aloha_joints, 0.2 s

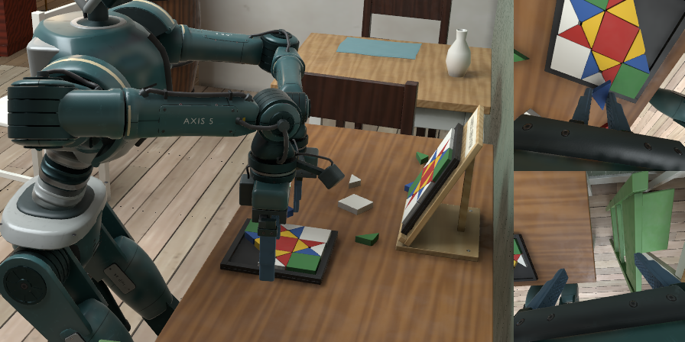R joints -14 112 16 106 110 -85 20, 386 -429 220, 0 0 -100, 0 -100 0, 110. L joints 83 22 -93 106 -98 86 -6, 390 32 65, 0 1 -100, -100 1 0, 24. Torso joints 361. Base. Camera 449 -1470 818, -7 91 -41, 100 9 2
[1.442, 0.384, -1.630, 1.852, -1.714, 1.506, -0.105, 0.22, -0.250, 1.951, 0.278, 1.841, 1.927, -1.484, 0.354, 1.00, 0.361, 0.000, 0.000, 0.000]

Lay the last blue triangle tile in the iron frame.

[1.434, 0.192, -1.626, 1.750, -1.721, 1.511, -0.087, 0.18, -0.249, 1.950, 0.277, 1.841, 1.927, -1.484, 0.354, 1.00, 0.361, 0.000, 0.000, 0.000]
